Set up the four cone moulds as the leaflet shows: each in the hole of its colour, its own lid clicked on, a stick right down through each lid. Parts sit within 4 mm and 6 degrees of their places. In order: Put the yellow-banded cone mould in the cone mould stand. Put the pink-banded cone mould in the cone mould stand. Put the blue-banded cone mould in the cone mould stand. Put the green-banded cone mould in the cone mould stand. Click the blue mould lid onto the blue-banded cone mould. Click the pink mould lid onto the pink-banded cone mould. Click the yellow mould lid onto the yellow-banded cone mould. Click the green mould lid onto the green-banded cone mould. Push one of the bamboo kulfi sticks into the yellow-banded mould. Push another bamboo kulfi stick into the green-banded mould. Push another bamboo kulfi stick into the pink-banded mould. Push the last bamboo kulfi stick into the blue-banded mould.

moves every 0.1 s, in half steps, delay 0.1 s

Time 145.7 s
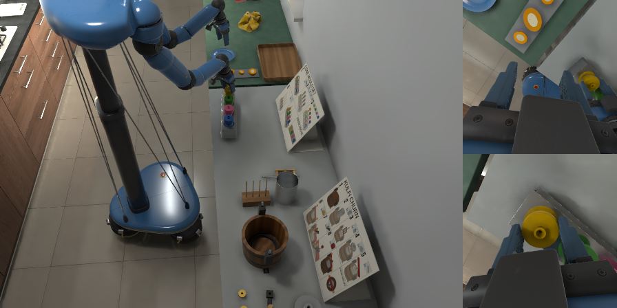C548 R493868703516597519576500434063e443790627 L485823756510599507555500416063e415790711

hold
R498500501
hold
R500500500
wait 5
R497498499
hold
hold
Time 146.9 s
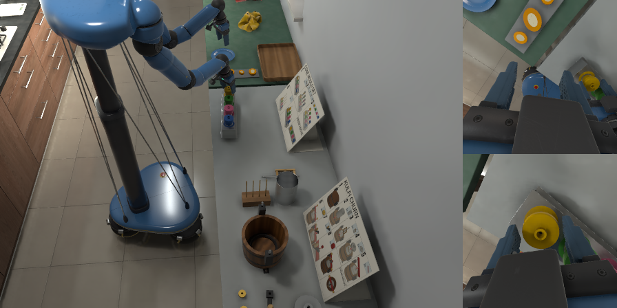C548 R493868703516597519576500434063e443790627 L485823756510599507555500416063e415790711

hold
R500488500
R500472496500500500463
R503456477500504500500
R506448452500508500500
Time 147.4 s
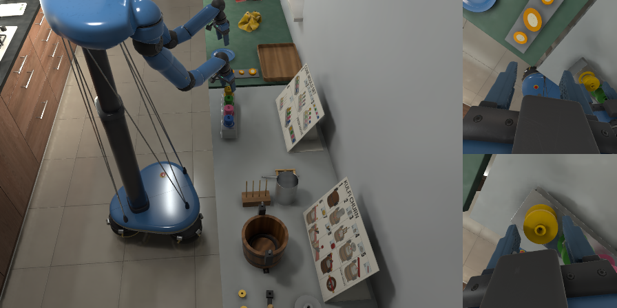C548 R493862701516597518575500434063e442792624 L485823756510599507555500416063e415790711

R511456426501512502500
R513470406499516503500
R514478399499518503500
R515480396499518503500
R513480397497518503500
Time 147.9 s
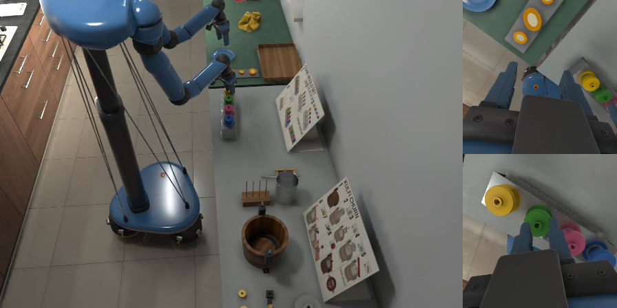C548 R497853677517597516564502424026e435800606 L485823756510599507555500416063e415790711

R514478399496518502500
R513478397498518501500
R513478397499516503500
R515480394499518503500
R515484394498518501500
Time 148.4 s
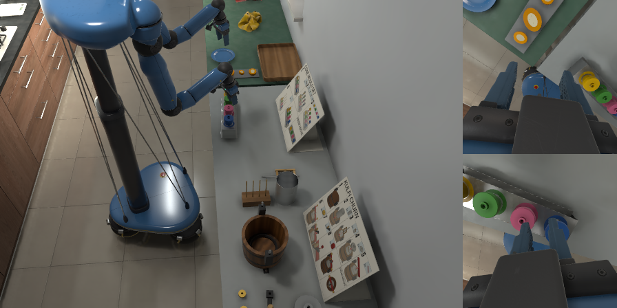C548 R500846649517598513551502414026e427803593 L485823756510599507555500416063e415790711

R515486396496518502500
R515488396497518503500
R515490396499518503500
R513492395499518503500
R515496394498518501500
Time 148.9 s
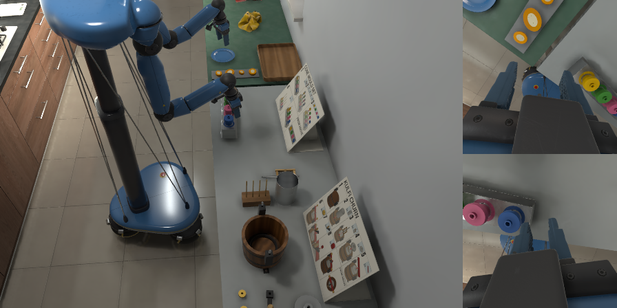C548 R504843620517598509536503407026e421803587 L485823756510599507555500416063e415790711

R515498394496516502500
R515500394497516503500
R515502394499518503500
R515502394498518501500
R515500394496518502500
